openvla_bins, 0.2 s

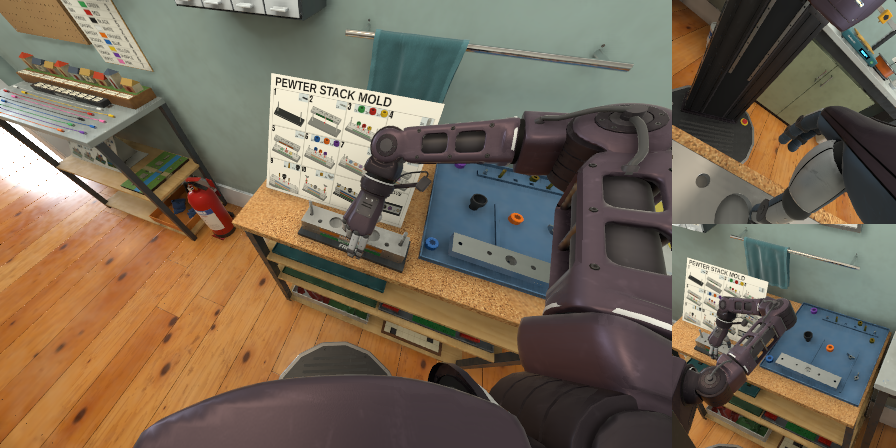R 61 37 494, -1 57 82, -50 71 -49, 63, tips 12 1 105, 20 77 106, 6 77 105, -9 34 56, -18 33 50. Base. Camera 509, 0 -57 -82

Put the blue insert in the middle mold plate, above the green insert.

128 128 128 128 128 128 200 128 128 128 128 128 128 128 128 128 128 128 128 128 128 128 107 149 110
